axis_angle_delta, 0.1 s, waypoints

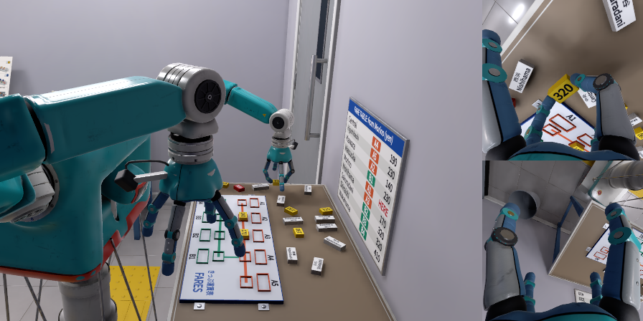R 367 -330 1118, 0 0 -100, 22 98 0, 126, tips 0 -73 123, 72 0 123, 0 72 123, -72 0 123. L 492 484 876, 0 0 -100, 99 17 0, 33, tips 0 23 123, 89 0 114, 0 -24 123, -89 0 115. Base. Camera 480 -838 1435, -8 93 -35, 99 10 3

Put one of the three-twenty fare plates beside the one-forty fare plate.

right position: 0.0 0.0 0.0; index: 0.0 0.0 0.0
left position: -3.2 -4.4 0.0; rotation: 0.00 0.00 -1.00 18.5; gripper: 1.8; thumb: 0.0 -0.3 -0.1; index: 0.0 0.0 -0.1; middle: 0.0 0.5 -0.1; ring: -0.4 0.0 -0.3
base: 0.0 0.0 0.0
